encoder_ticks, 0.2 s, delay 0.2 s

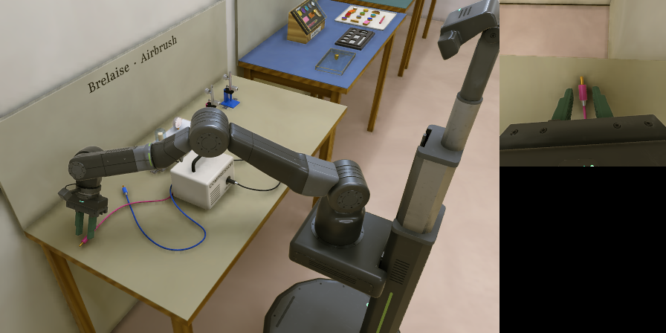R joints -33 69 30 24 71 -71, 693 443 31, -6 43 -90, 99 14 0, 31. Torso joints 432. Base. Camera -162 957 998, 38 -67 -63, -87 -50 1
1674,2831,2385,2325,2861,1243,31,432,0,0,2048

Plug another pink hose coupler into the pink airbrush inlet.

1676,2845,2385,2334,2853,1227,31,432,0,0,2048
